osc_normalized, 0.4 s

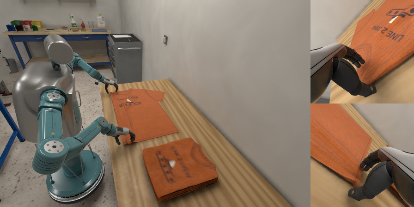R 417 -311 832, 13 0 -99, 99 1 13, 62, tips 15 8 124, 21 85 125, 4 85 125. L 416 315 833, 12 0 -99, -99 0 -12, 62, tips 15 -8 124, 21 -85 125, 4 -85 125. Base. Camera 327 -970 1566, 31 76 -56, 94 -34 6

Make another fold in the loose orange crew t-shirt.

[-0.003, -0.005, 0.032, 0.000, 0.065, 0.001, -0.30, 0.000, 0.000, 0.000, 0.000, 0.000, 0.000, 0.000, 0.000, 0.000, -0.004, 0.002, 0.031, -0.001, 0.066, 0.001, -0.30, 0.000, 0.000, 0.000, 0.000, 0.000, 0.000, 0.000, 0.000, 0.000, 0.000, 0.000, 0.000]
